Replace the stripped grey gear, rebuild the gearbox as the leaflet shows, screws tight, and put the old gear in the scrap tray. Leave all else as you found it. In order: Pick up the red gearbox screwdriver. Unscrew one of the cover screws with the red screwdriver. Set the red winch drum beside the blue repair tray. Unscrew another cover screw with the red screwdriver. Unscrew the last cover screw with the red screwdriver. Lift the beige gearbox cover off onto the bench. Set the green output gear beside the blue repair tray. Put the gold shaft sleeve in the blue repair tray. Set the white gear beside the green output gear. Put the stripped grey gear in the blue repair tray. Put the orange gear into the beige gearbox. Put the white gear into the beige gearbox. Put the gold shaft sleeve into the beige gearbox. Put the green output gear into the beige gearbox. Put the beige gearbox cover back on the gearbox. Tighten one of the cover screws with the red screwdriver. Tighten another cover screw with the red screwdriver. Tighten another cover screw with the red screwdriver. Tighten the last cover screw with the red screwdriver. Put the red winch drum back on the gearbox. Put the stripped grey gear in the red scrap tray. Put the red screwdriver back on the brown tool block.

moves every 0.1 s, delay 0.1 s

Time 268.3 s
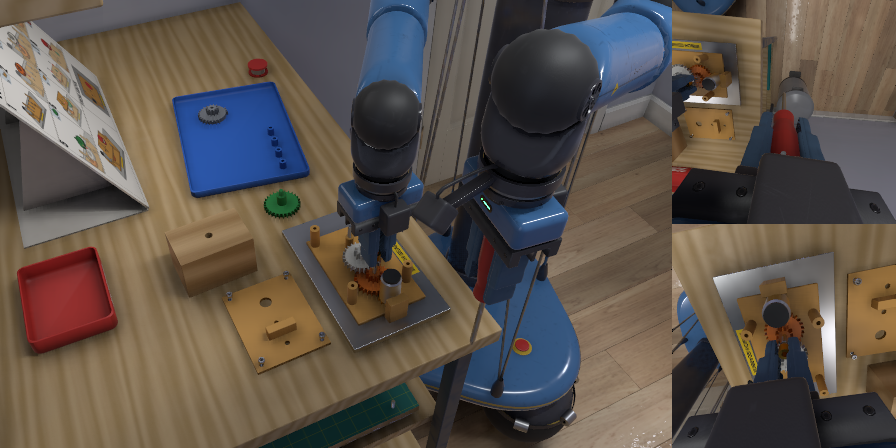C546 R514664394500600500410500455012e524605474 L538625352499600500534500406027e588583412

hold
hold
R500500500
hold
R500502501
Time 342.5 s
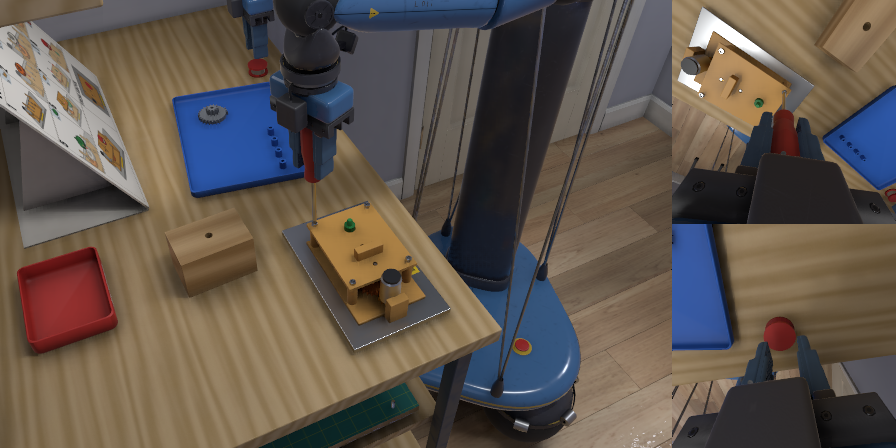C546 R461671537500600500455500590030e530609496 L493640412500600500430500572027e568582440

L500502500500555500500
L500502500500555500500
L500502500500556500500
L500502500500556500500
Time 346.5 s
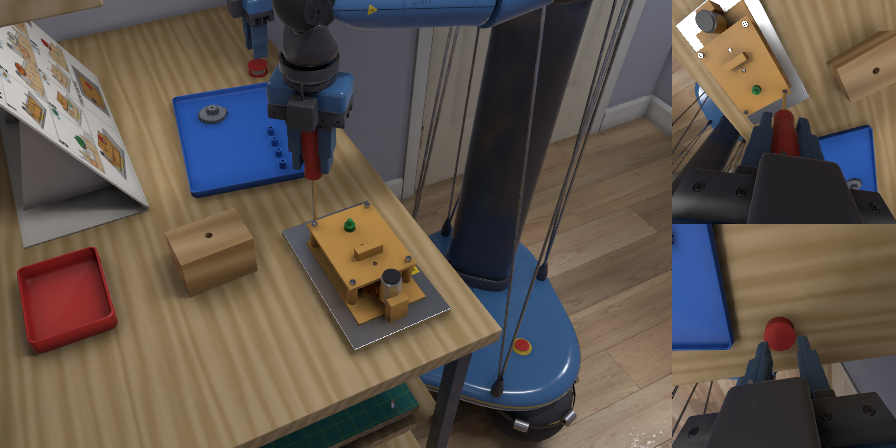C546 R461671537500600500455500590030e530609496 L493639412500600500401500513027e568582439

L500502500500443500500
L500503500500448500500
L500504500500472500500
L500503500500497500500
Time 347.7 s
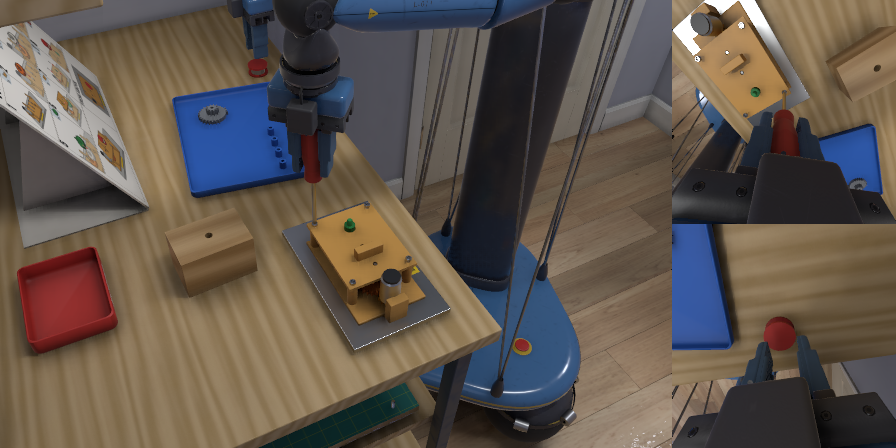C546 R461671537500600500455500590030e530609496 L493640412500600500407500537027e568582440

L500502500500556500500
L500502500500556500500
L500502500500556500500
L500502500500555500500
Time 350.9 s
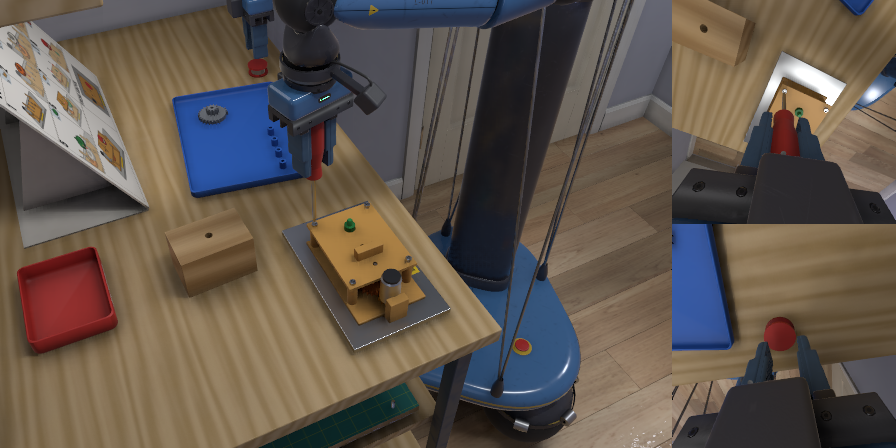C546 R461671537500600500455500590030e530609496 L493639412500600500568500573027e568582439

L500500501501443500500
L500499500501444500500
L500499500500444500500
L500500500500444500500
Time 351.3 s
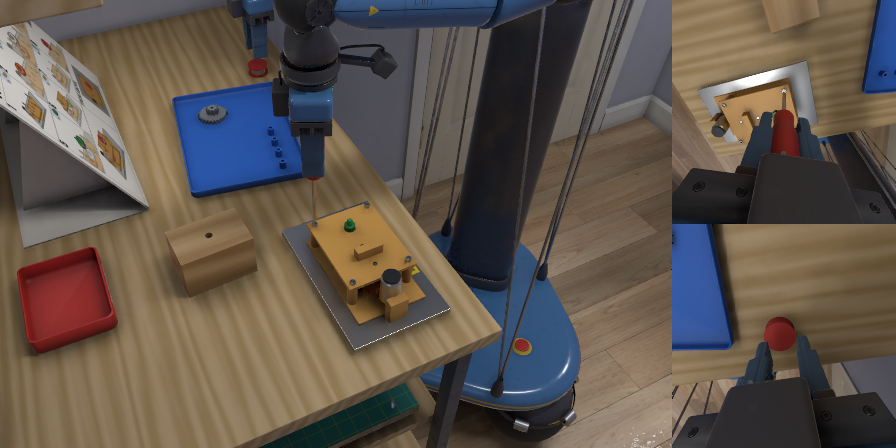C546 R461671537500600500455500590030e530609496 L493639412500600500487500599027e568582439

L500500500500443500500
L500499500500443500500
L500499501500444500500
L500500501500444500500
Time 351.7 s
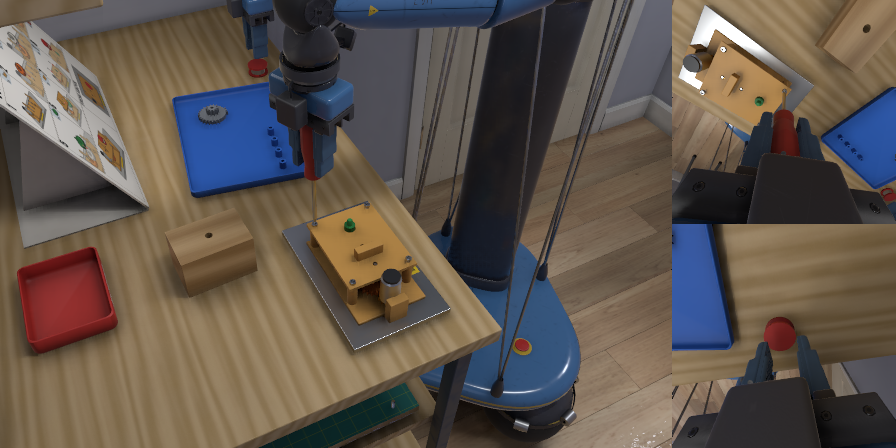C546 R461671537500600500455500590030e530609496 L493639412500600500415500553027e568582439

L500500500500443500500
L500500500500443500500
L500502500500443500500
L500504500500448500500
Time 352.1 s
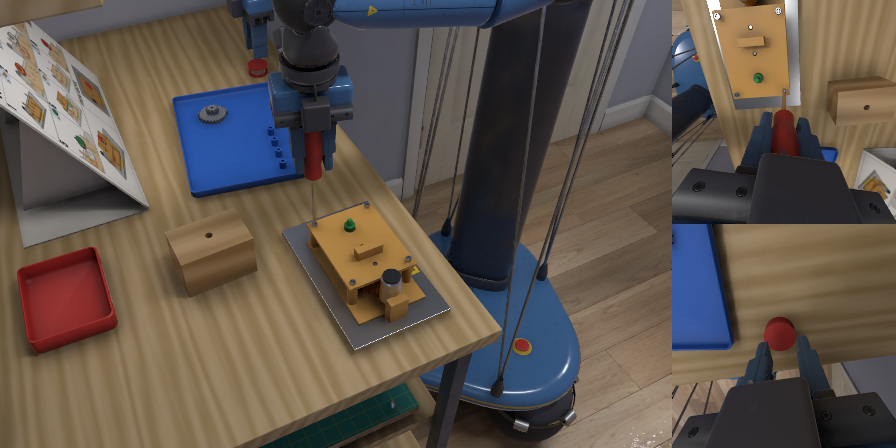C546 R461671537500600500455500590030e530609496 L493639412500600500405500469027e568582439

L500503500500472500500
L500503500500497500500
L500503500500511500500
L501503500500519501500
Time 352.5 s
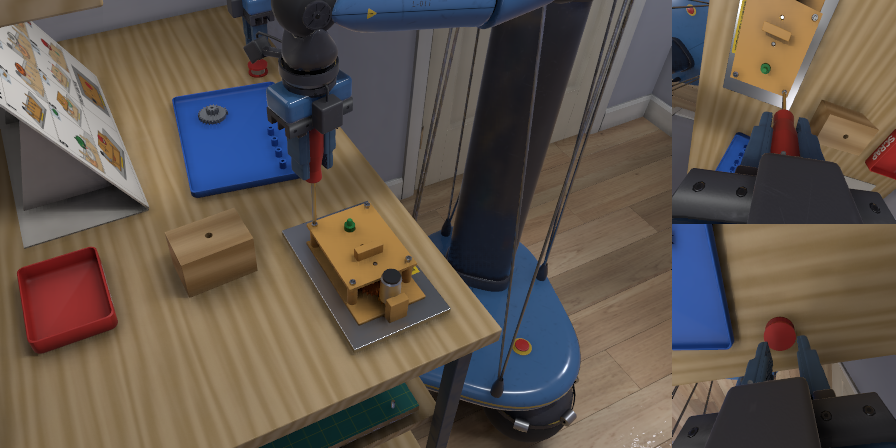C546 R461671537500600500455500590030e530609496 L493640412500600500419500441027e568582439

L501502500500534500500
L500502500500548500500
L500502500500554500500
L500502500500556500500
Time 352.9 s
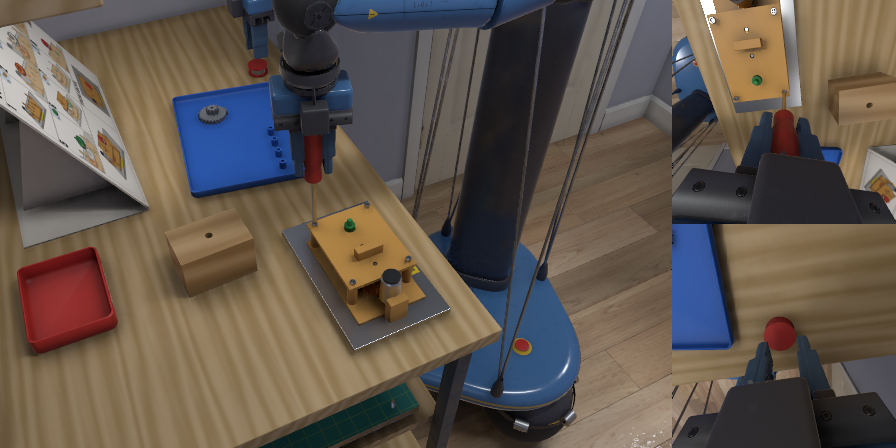C546 R461671537500600500455500590030e530609496 L493640412500600500400500495027e568582440

L500502500500556500500
L500502500500556500500
L500502500500556500500
L501502500500556500500
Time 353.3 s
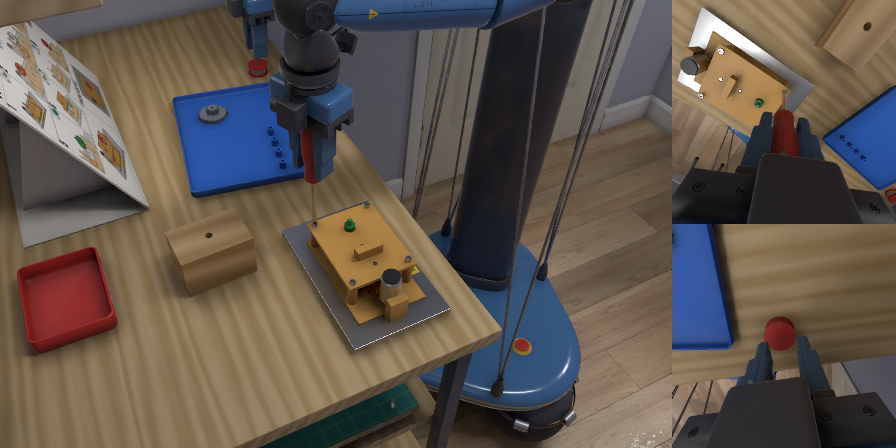C546 R461671537500600500455500590030e530609496 L493640412500600500430500572027e568582440

L501502500500556500500
L500502500500555500500
L500502500500555500500
L500502500500556500500
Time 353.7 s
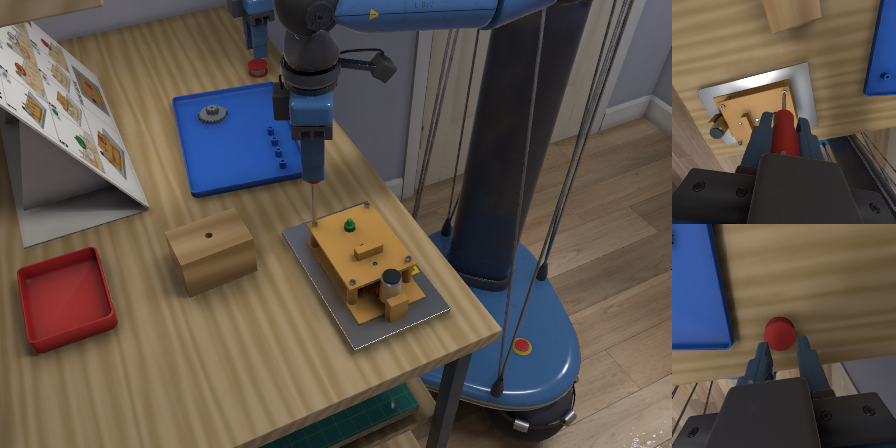C546 R461671537500600500455500590030e530609496 L493640412500600500507500600027e568582440

L500502500500556500500
L500502500500556500500
L500502500500556500500
L500502500500555500500
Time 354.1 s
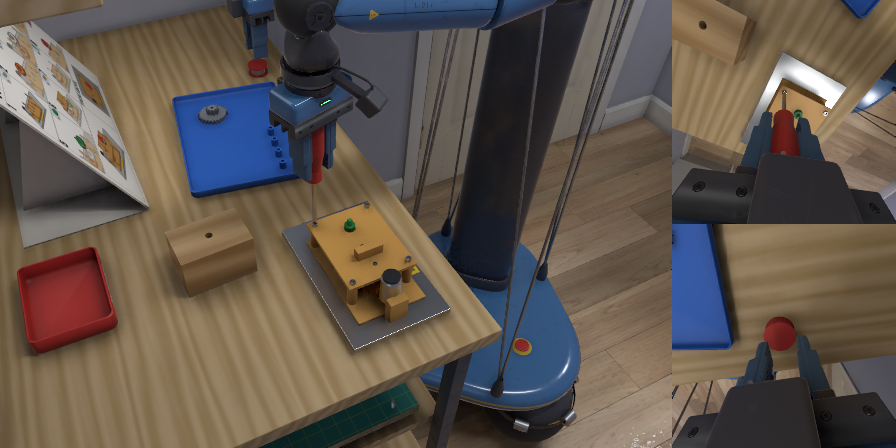C546 R461671537500600500455500590030e530609496 L493640412500600500580500560027e568582439

L500502500500555500500
L500502500500556500500
L500502500500556500500
L500502500500556500500
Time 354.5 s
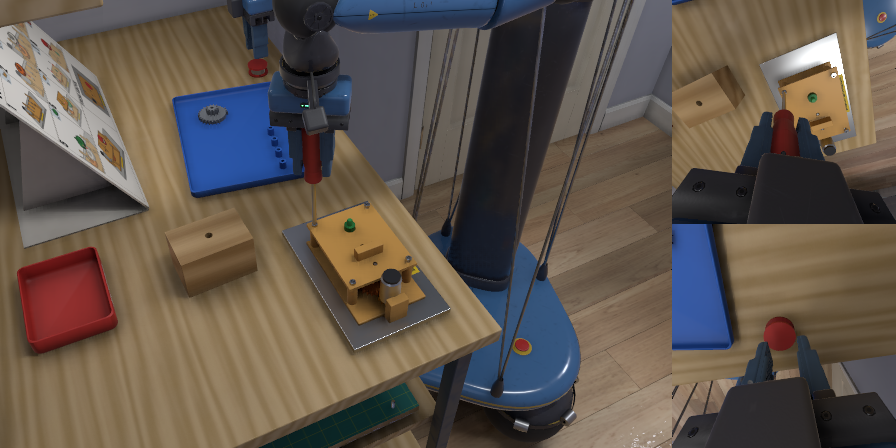C546 R461671537500600500455500590030e530609496 L493640412500600500598500480027e568582439

L500502500500556500500
L500502500500552500500
L500502500500532500500
L500502500500511500500
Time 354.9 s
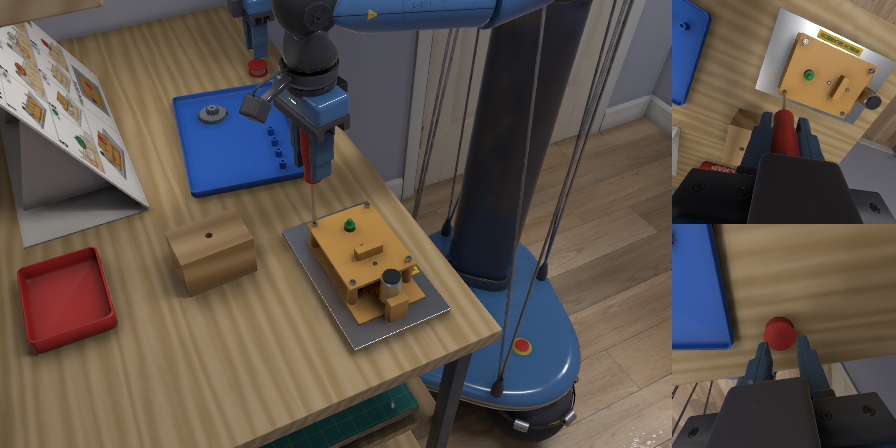C546 R461671537500600500455500590030e530609496 L493640412500600500556500417027e568582439

hold
hold
L500498500500498500500
L500495500500491500500
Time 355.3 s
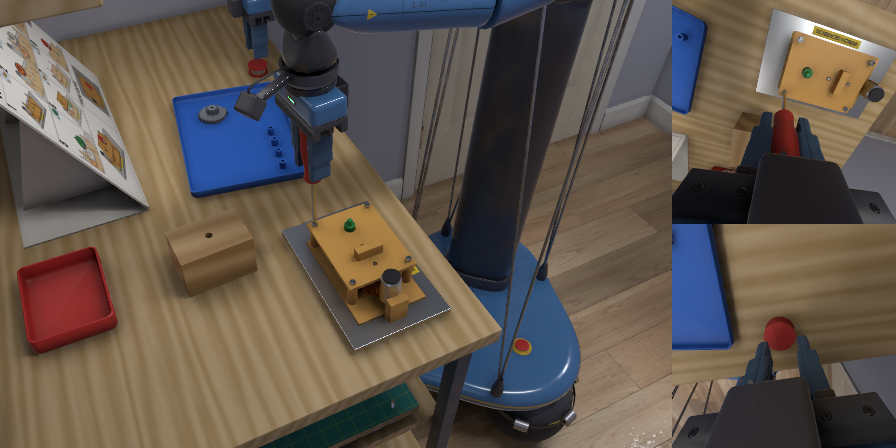C546 R461671537500600500455500590030e530609496 L493640412500600500554500416027e568582439

L500495500500472500500
L501497500500453500500
L501499500500445500500
L501500500500444500500
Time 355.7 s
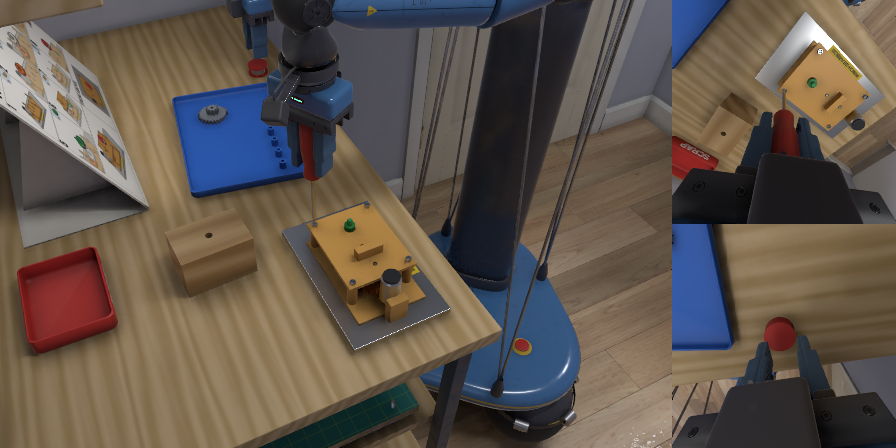C546 R461671537500600500455500590030e530609496 L493639412500600500589500454027e568582439

L501499500500444500500
L500499500500444500500
L500500500500444500500
L500500500500444500500
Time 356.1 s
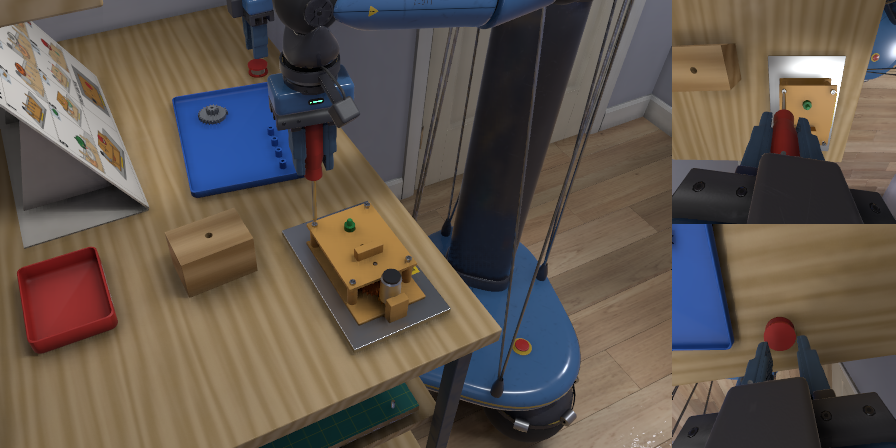C546 R461671537500600500455500590030e530609496 L493639412500600500593500538027e568582439

L501499500500443500500
L501499501500443500500
L500500501500443500500
L500499500500443500500
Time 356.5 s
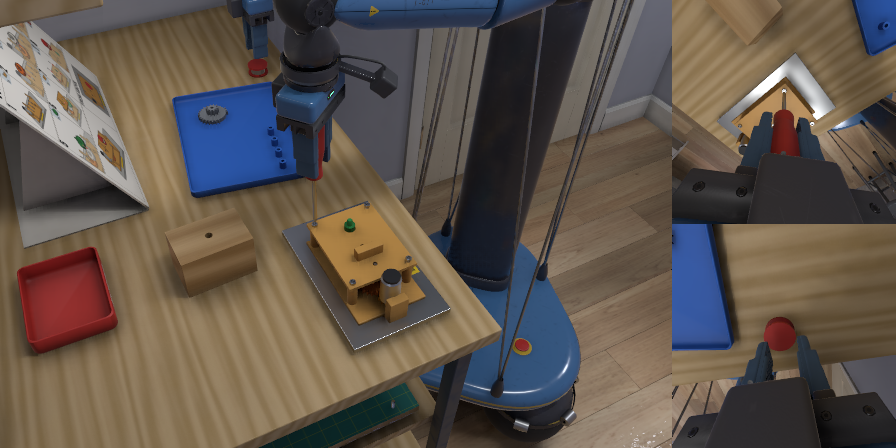C546 R461671537500600500455500590030e530609496 L493639412500600500530500595027e568582439

L500499500500444500500
L500500500500444500500
L500500500500444500500
L500499500500443500500
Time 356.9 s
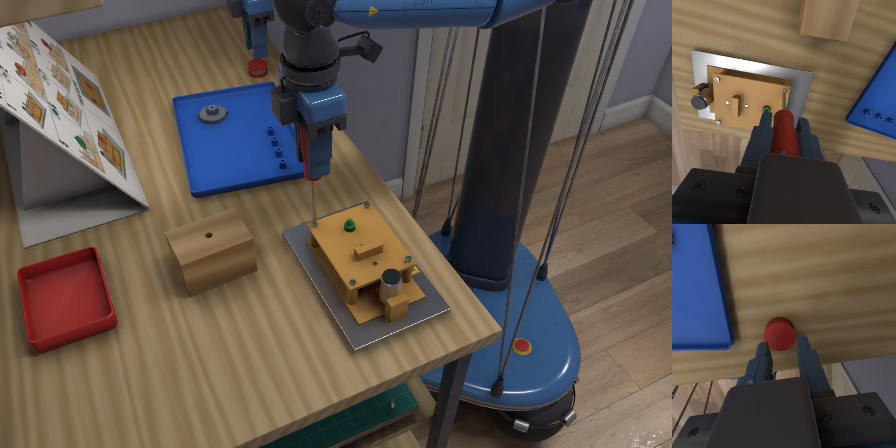C546 R461671537500600500455500590030e530609496 L493639412500600500446500584027e568582439

L500499501500443500500
L500500501500444500500
L500500500500444500500
L500500500500443501500
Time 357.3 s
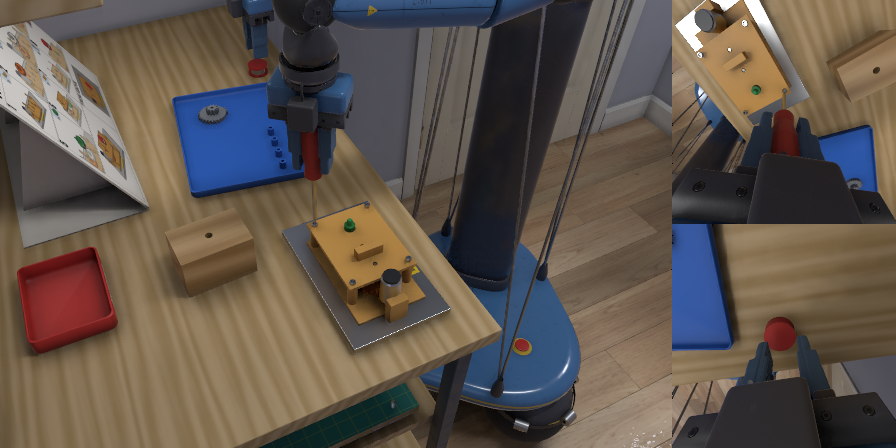C546 R461671537500600500455500590030e530609496 L493639413500600500401500513027e568582440

L500502500500443501500
L500504500500448500500
L500503500500472500500
L500503500500498500500
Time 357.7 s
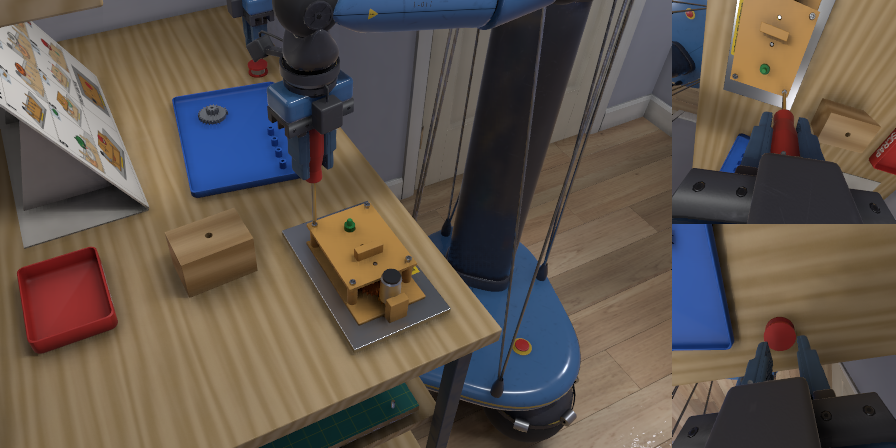C546 R461671537500600500455500590030e530609496 L493640412500600500421500439027e568582439

L500503500500511500500
L500503500500519500500
L500502500500534500500
L500502500500548500500
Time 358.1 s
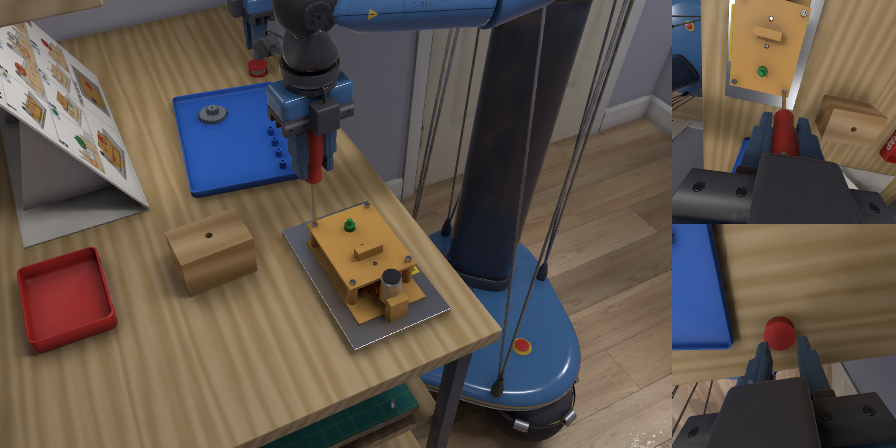C546 R461671537500600500455500590030e530609496 L493640412500600500410500457027e568582439

L501502500500554500500
L501502500500556500500
L501502500500556500500
L500502500500556500500
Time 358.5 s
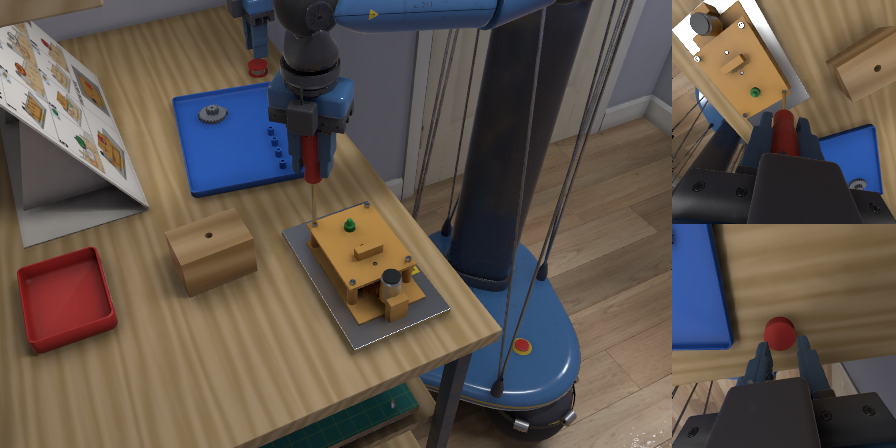C546 R461671537500600500455500590030e530609496 L493640412500600500407500537027e568582440

L500502500500556500500
L500502500500556500500
L500502500500556500500
L500502500500555500500
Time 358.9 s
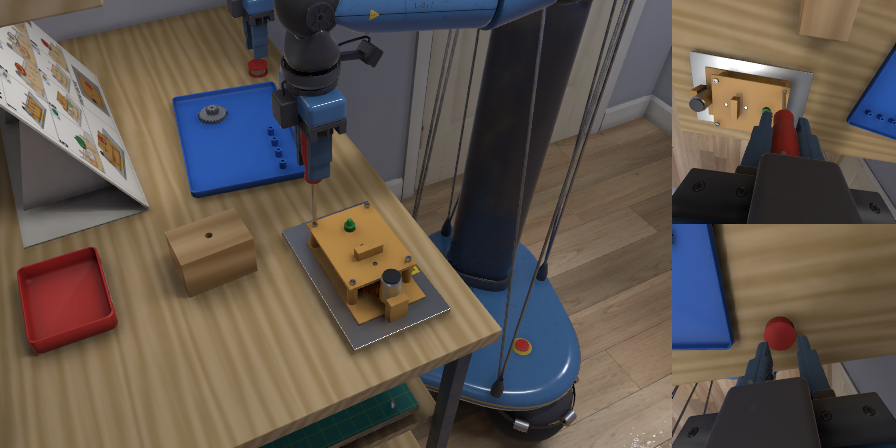C546 R461671537500600500455500590030e530609496 L493640412500600500466500594027e568582440

L500502500500555500500
L500502500500556500500
L500502500500556500500
L500502500500556500500
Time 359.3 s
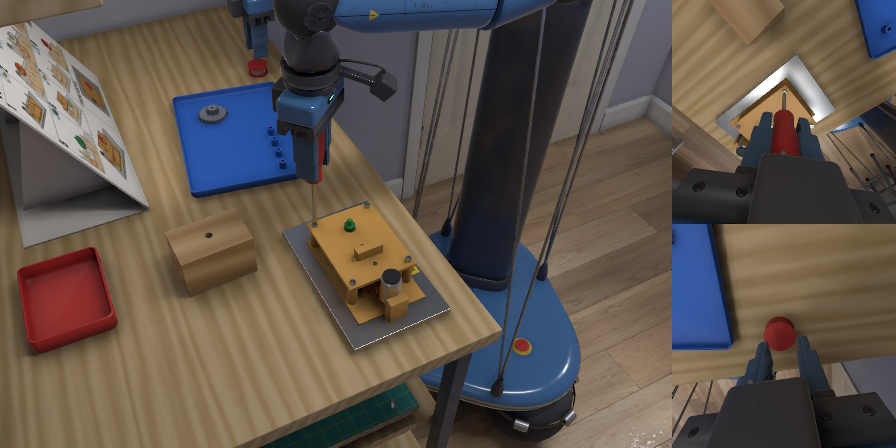C546 R461671537500600500455500590030e530609496 L493640412500600500548500588027e568582439

L500502500500556500500
L500502500500556500500
L500502500500556500500
L500502500500556500500
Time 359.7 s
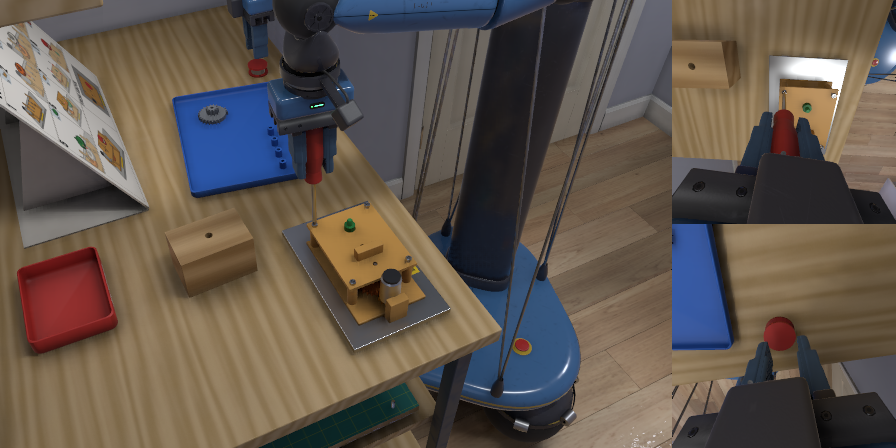C546 R461671537500600500455500590030e530609496 L493640412500600500598500522027e568582439

L500502500500555500500
L500502500500555500500
L500502500500556500500
L500502500500553500500
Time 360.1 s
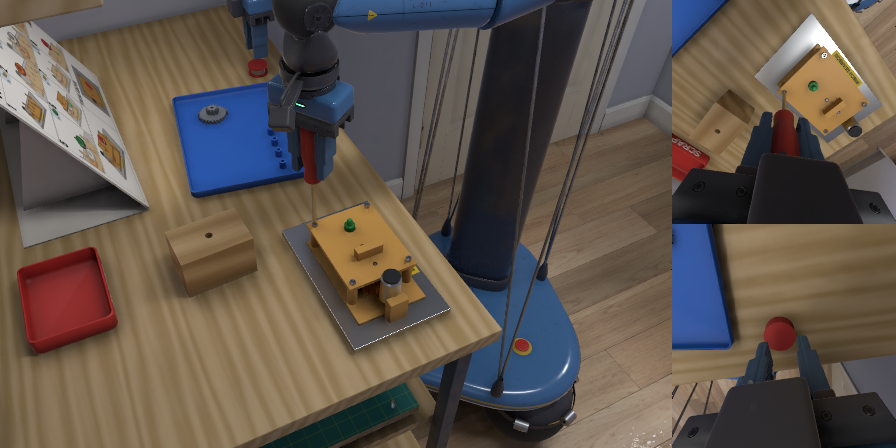C546 R461671537500600500455500590030e530609496 L493640412500600500582500442027e568582439

L500502500500533500500
hold
hold
hold
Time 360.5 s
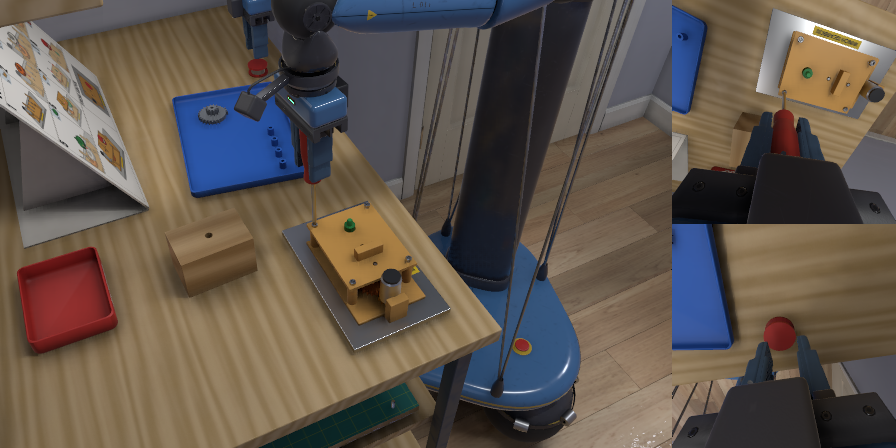C546 R461671537500600500455500590030e530609496 L493640412500600500553500415027e568582439

L501498500500498500500
L501495500500491500500
L500495500500472500500
L500497500500453500500
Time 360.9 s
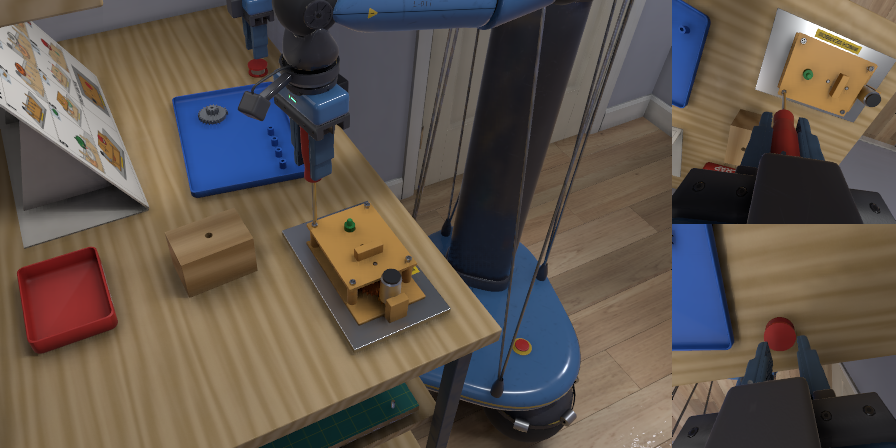C546 R461671537500600500455500590030e530609496 L493639412500600500563500423027e568582439

L501499500500446500500
L501499500500444500500
L500499500500444500500
L500500500500443500500
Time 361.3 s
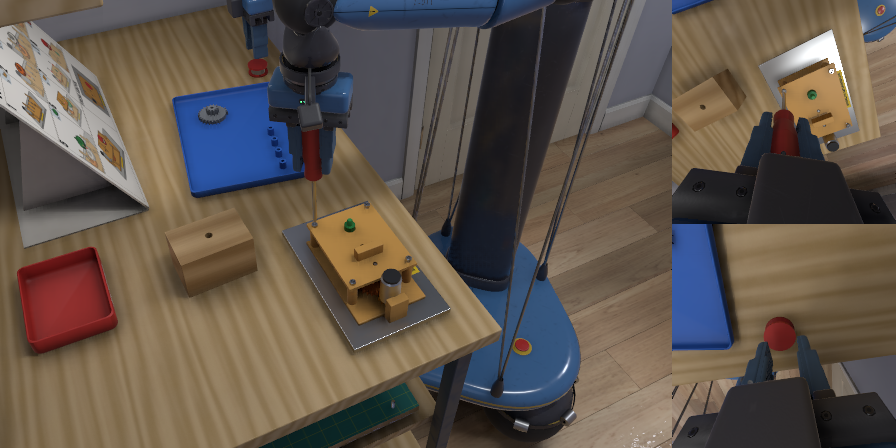C546 R461671537500600500455500590030e530609496 L493639412500600500600500495027e568582439

L500500500500443500500
L501500500500444500500
L501499501500444500500
L500499501500443500500
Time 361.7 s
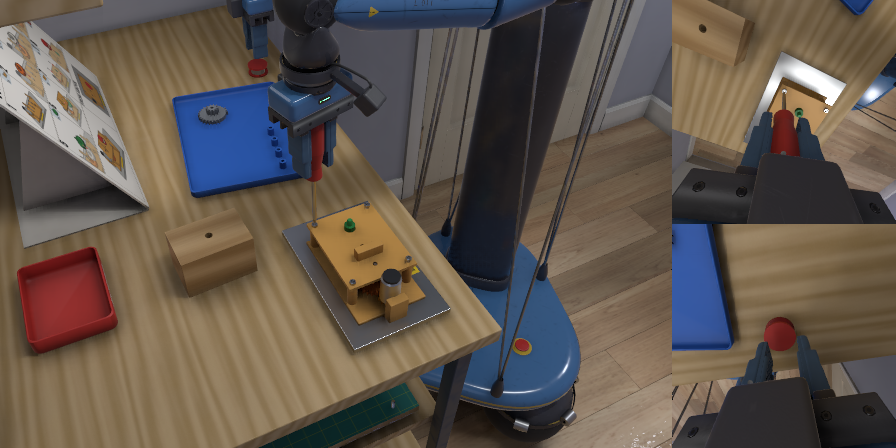C546 R461671537500600500455500590030e530609496 L493639412500600500568500573027e568582439

L500499500500443500500
L500499500500443500500
L500500500500443500500
L500500500500444500500
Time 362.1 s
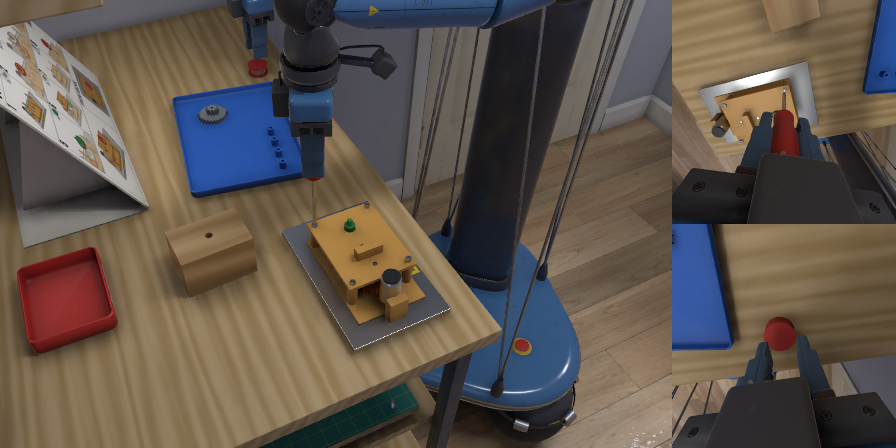C546 R461671537500600500455500590030e530609496 L493639412500600500486500599027e568582439

L500499500500444500500
L500499501500443500500
L500500501500443500500
L500500500500444500500
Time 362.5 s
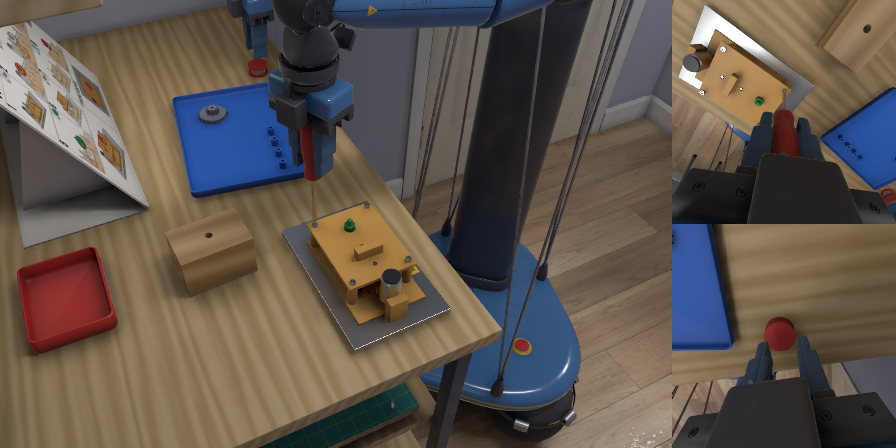C546 R461671537500600500455500590030e530609496 L493639412500600500415500553027e568582439

L500500500500444501500
L500500500500443501500
L500502500500443500500
L500503500500448500500
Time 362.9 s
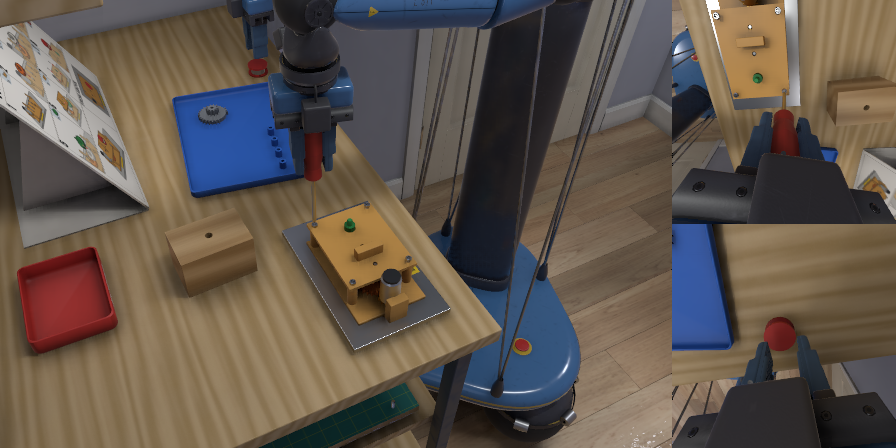C546 R461671537500600500455500590030e530609496 L493639412500600500405500469027e568582440

L500504500500472500500
L500503500500497500500
L500503500500511500500
L500503500500519500500
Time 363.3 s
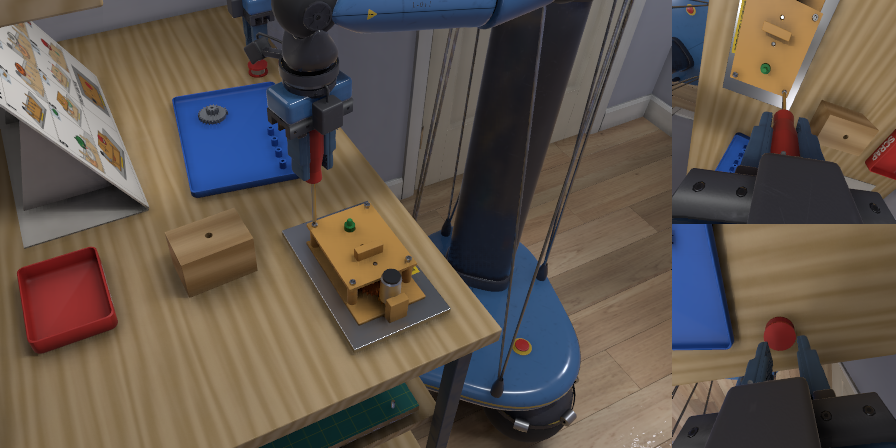C546 R461671537500600500455500590030e530609496 L493640412500600500419500441027e568582439

L500502500500534500500
L501502500500549500500
L501502500500555500500
L501502500500556500500
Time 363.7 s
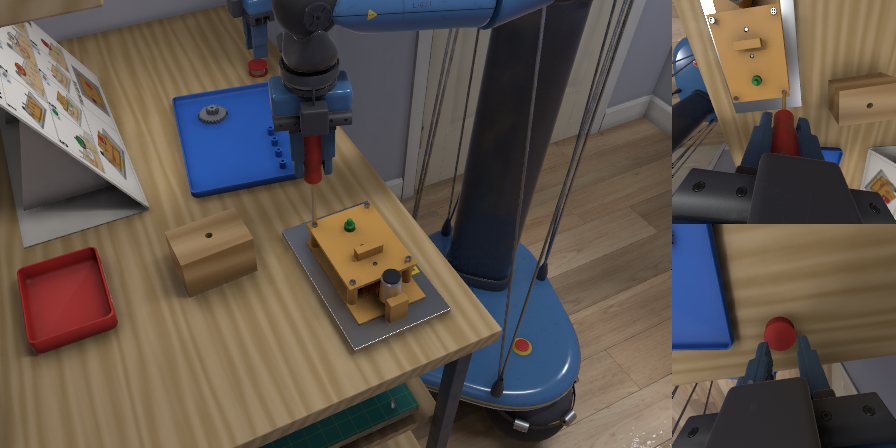C546 R461671537500600500455500590030e530609496 L493640412500600500400500495027e568582440

L501502500500556500500
L500502500500555500500
L500502500500556500500
L500502500500556500500
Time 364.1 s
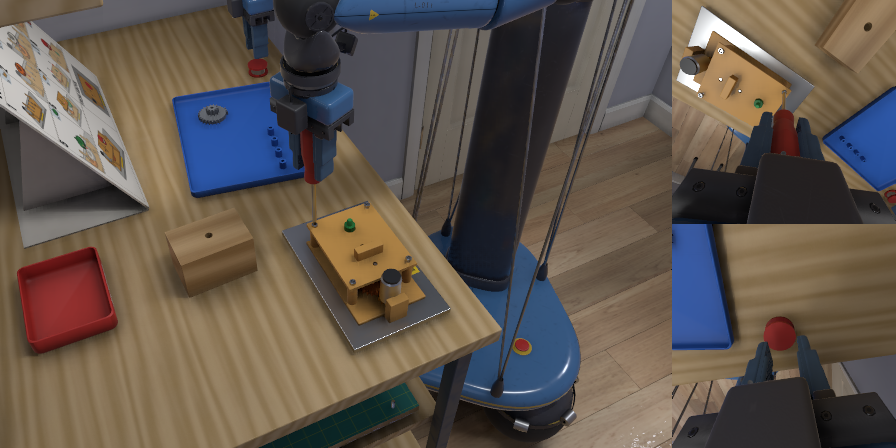C546 R461671537500600500455500590030e530609496 L493640412500600500430500571027e568582440

L500502500500556500500
L500502500500556500500
L500502500500556500500
L500502500500556500500
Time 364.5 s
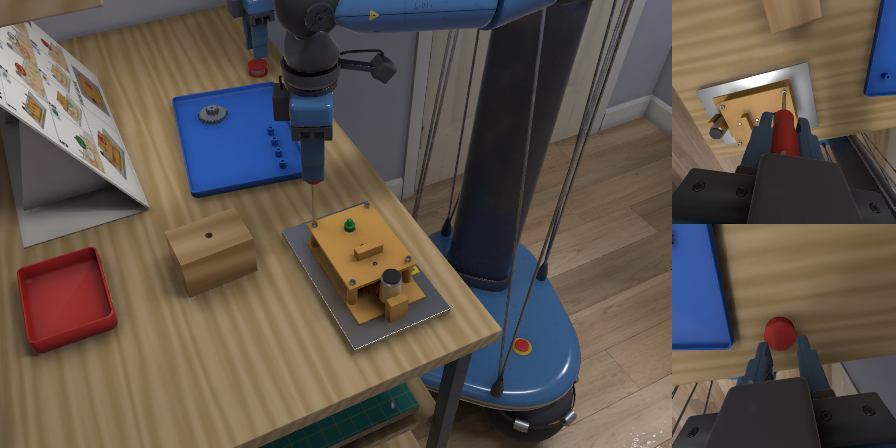C546 R461671537500600500455500590030e530609496 L493640412500600500508500600027e568582440

L500502500500556500500
L500502500500556500500
L500502500500555500500
L500502500500556500500
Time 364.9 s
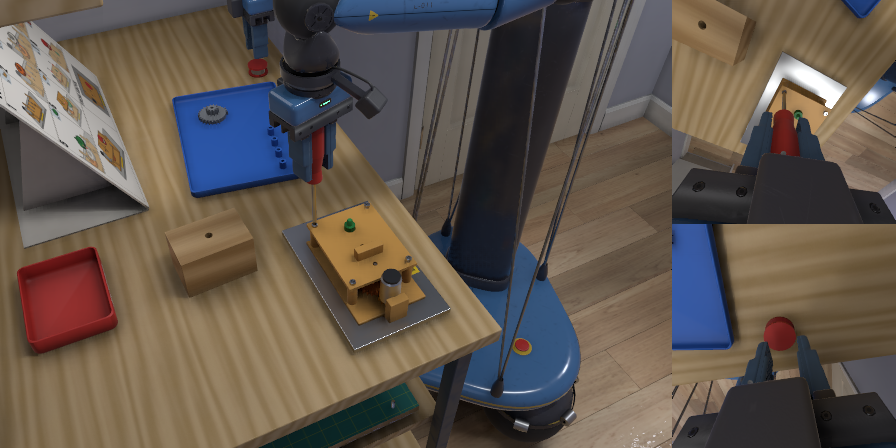C546 R461671537500600500455500590030e530609496 L493640412500600500580500560027e568582439

L500502500500556500500
L500502500500556500500
L500502500500556500500
L500502500500555500500
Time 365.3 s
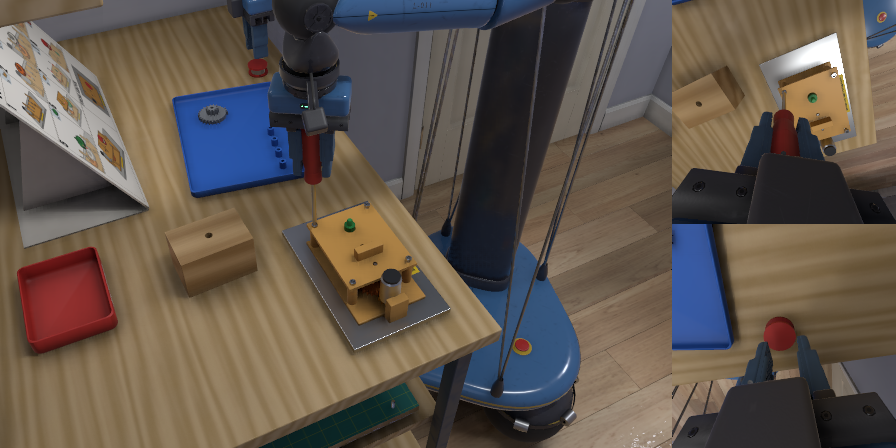C546 R461671537500600500455500590030e530609496 L493640412500600500598500480027e568582439

L500502500500556500500
L500502500500552500500
L500502500500532500500
L500502500500512500500
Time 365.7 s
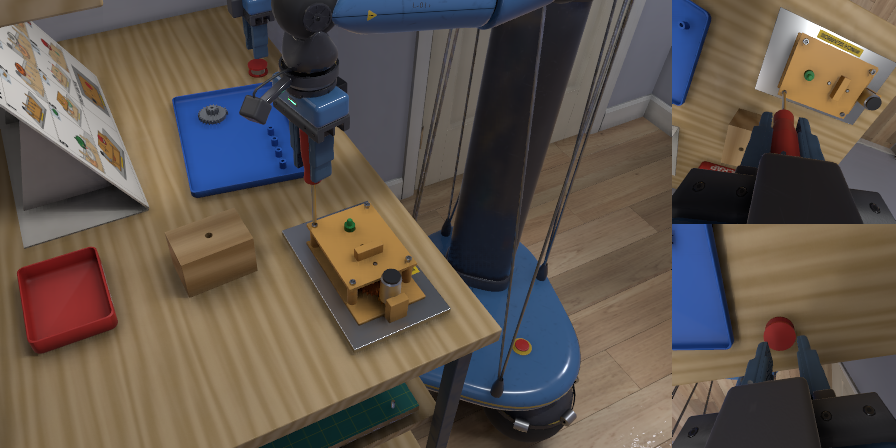C546 R461671537500600500455500590030e530609496 L493641412500600500557500418027e568582439

hold
hold
L501498500500498501500
L501495500500491501500
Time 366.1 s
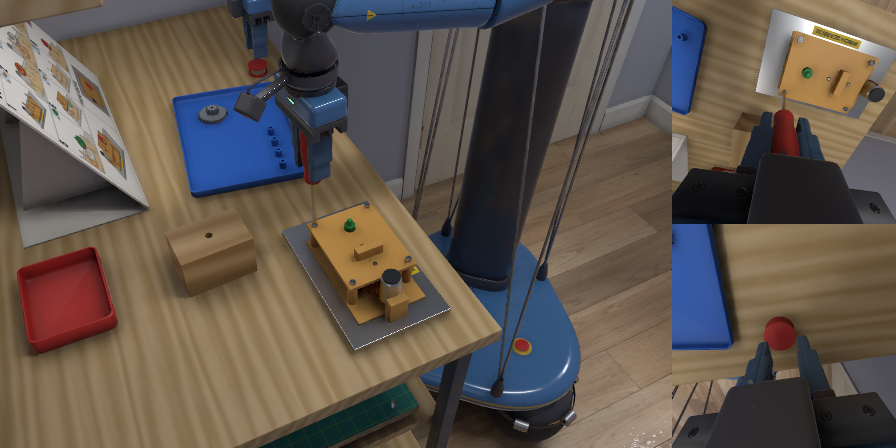C546 R461671537500600500455500590030e530609496 L493640412500600500553500415027e567582439

L500495500500472500500
L500497500500453500500
L500499500500445500500
L501499500500444500500
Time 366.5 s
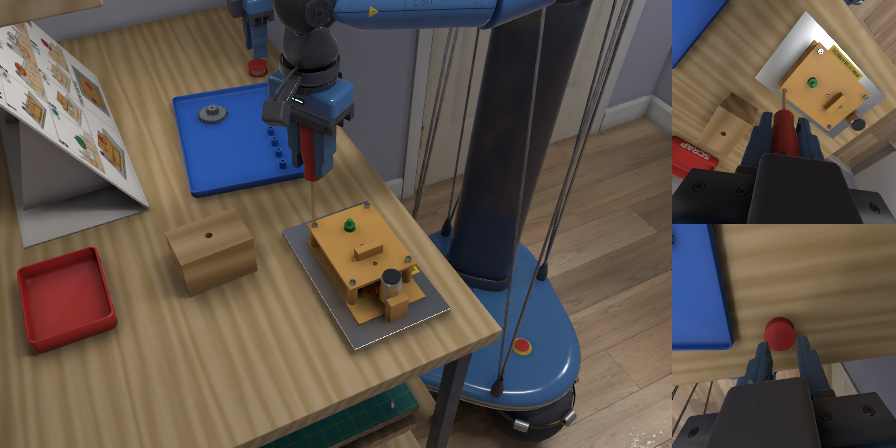C546 R461671537500600500455500590030e530609496 L493639412500600500588500453027e568582439

L500499500500444500500
L500500500500443500500
L500500500500443500500
L501500500500444500500
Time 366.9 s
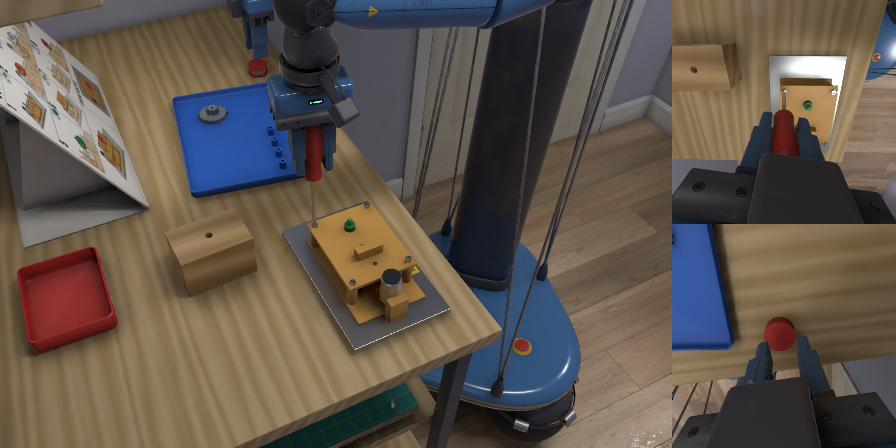C546 R461671537500600500455500590030e530609496 L493639412500600500592500538027e568582439

L501499500500444500500
L501499501501443500500
L500499501501443500500
L500500500500444500500
